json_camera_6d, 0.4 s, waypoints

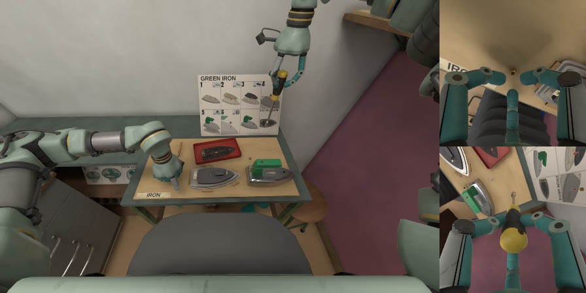R 203 -215 493, 0 67 74, 79 -46 41, 25, tips 0 -20 144, 18 10 144, -17 10 144. L -180 134 577, 0 67 75, 48 -66 59, 23, tips 0 20 132, 17 -10 133, -17 -10 132. Base. Camera 560, 0 -67 -75
{"right": {"position": [0.203, -0.215, 0.493], "rotation": [-0.613, -0.587, 0.528, 0.790, -0.457, 0.409], "gripper": 0.025, "thumb": [0.000, -0.020, 0.144], "index": [0.018, 0.010, 0.144], "middle": [-0.017, 0.010, 0.144]}, "left": {"position": [-0.180, 0.134, 0.577], "rotation": [-0.879, -0.354, 0.319, 0.477, -0.656, 0.586], "gripper": 0.023, "thumb": [0.000, 0.020, 0.132], "index": [0.017, -0.010, 0.133], "middle": [-0.017, -0.010, 0.132]}, "base": [0.000, 0.000, 0.000]}

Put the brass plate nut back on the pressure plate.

{"right": {"position": [0.203, -0.216, 0.493], "rotation": [-0.613, -0.587, 0.528, 0.790, -0.457, 0.409], "gripper": 0.010, "thumb": [-0.002, -0.001, 0.134], "index": [-0.019, -0.004, 0.116], "middle": [0.021, -0.006, 0.114]}, "left": {"position": [-0.181, 0.151, 0.599], "rotation": [-0.877, -0.358, 0.320, 0.480, -0.657, 0.582], "gripper": 0.023, "thumb": [0.000, 0.020, 0.132], "index": [0.017, -0.009, 0.133], "middle": [-0.017, -0.010, 0.133]}, "base": [0.000, 0.000, 0.000]}
